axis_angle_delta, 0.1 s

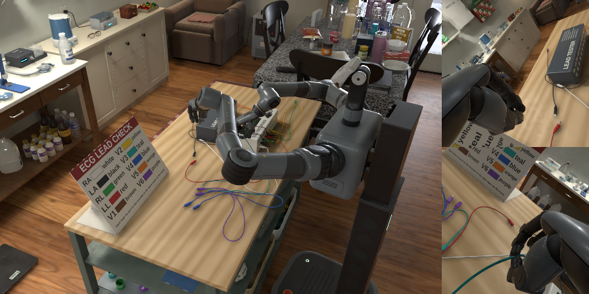R 511 -28 141, -3 18 -98, 88 46 6, 0, tips 18 38 107, 24 49 108, 6 45 64, -14 43 56. L 619 140 289, 16 -10 -98, -84 51 -19, 0, tips 16 -41 122, 24 -52 125, 6 -51 125, -13 -52 121. Base. Camera -229 1270 1129, 45 -69 -57, -84 -55 0

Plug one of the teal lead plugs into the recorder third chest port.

right position: 1.3 -0.3 -0.7; rotation: -0.01 0.03 1.00 2.8; thumb: 0.1 0.9 -0.4; index: -0.1 -0.8 -0.5; middle: 0.0 0.0 0.0; ring: 0.0 -0.1 0.0
left position: 0.0 0.0 0.0; thumb: 0.0 -0.1 -0.1; index: 0.0 0.2 -0.1; middle: 0.0 0.1 -0.1; ring: 0.0 0.0 0.0
base: 0.0 0.0 0.0
